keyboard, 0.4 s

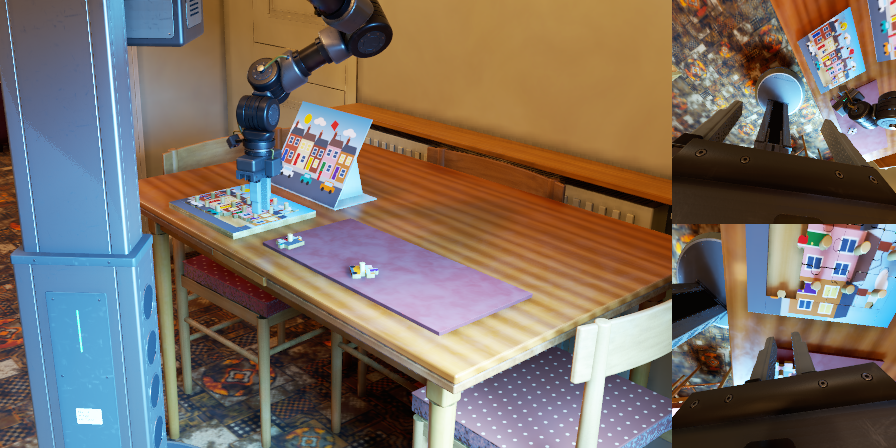R -161 574 1678, 0 100 0, 49 0 87, 22. L -440 163 1730, 0 100 0, 100 0 -5, 110. Base. Camera 1420, 0 34 94, 100 -1 0

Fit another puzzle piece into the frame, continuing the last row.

R> d50 f6 s52 q19
